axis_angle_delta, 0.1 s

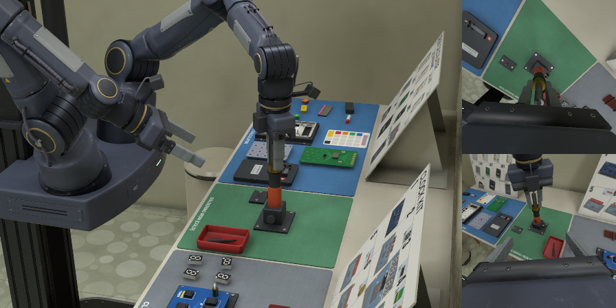R 365 -182 1007, 71 39 -59, 49 -87 0, 110. L 515 -88 952, 0 0 -100, 58 -81 0, 25. Base. Camera 881 -1523 1675, -28 86 -43, 95 30 -2

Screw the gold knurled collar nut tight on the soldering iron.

right position: 0.0 0.0 0.0
left position: -0.1 0.0 -0.1; rotation: 0.15 0.58 -0.80 0.2; gripper: 4.5
base: 0.0 0.0 0.0
